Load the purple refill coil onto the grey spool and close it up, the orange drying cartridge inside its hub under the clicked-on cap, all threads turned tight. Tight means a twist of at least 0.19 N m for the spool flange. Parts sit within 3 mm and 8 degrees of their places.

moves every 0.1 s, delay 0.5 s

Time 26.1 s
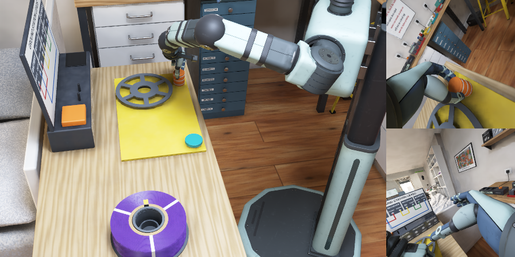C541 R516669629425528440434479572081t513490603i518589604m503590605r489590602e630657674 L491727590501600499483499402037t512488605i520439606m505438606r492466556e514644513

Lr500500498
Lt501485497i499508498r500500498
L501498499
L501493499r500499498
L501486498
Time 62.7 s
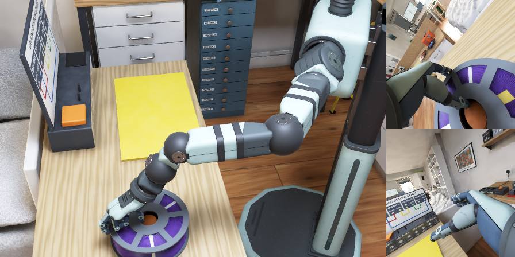C541 R516669628425528440434478572081t513490603i518589604m503590605r489590602e630657674 L461725424501600502595499531075t513504604i520414605m505419605r492466555e550661434

L500500502500505500500i499516502m500521498r500500498
L499502504500509501500r500500498
L499503506500512501500r500500498
L499503507500514500500
L500504507500514499500i500515502m500520498r500500498
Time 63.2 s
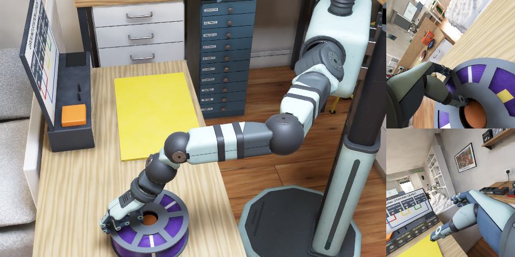C541 R516669628425528440434478572081t513490603i518589604m503590605r489590602e630657674 L461725424501600502595498531069t514501605i520418606m505419605r492466553e550661434

L500504507500515500500
L501504508500515500500
L501504508500515500500r500499498
L502505507500515499500
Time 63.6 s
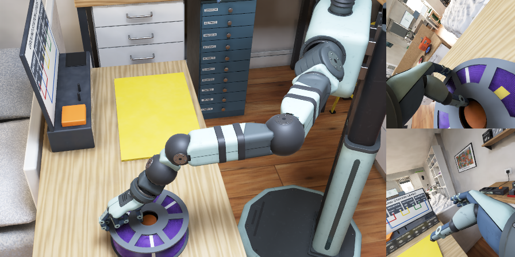C541 R516669628425528440434478572081t513490603i518589604m503590605r489590602e630657674 L460725426500600502598499520069t514501605i519418607m505420605r492466551e551662434

L502505508500516499500
L503505508500516500500
L503505508500516500500t500462496r500499499
L504506508500516499500
